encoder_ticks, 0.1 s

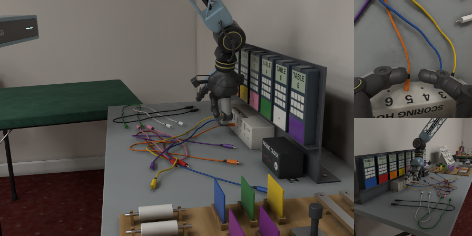R joints 16 66 27 86 -16 39 -96, 775 89 48, -10 25 -96, -26 93 27, 16, tips 0 -21 158, 30 125 156, 0 19 160, -30 122 159. Torso joints 628. Base. Camera 705 -1193 411, -5 96 -27, 100 4 -3
2233,2799,2353,3025,1865,2486,961,16,0,-21,158,30,125,156,0,19,160,-30,122,159,628,0,0,2048

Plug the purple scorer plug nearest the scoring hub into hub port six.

2249,2775,2350,3076,1864,2461,965,20,0,-23,158,30,125,156,0,21,160,-30,126,156,628,0,0,2048
